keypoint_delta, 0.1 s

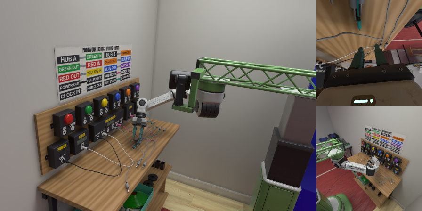R -82 655 1227, -8 81 -59, 99 0 -13, 33. Base. Camera 753, 3 33 94, 100 -9 0

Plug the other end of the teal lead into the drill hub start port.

R500512523477499512472499493 B500500500
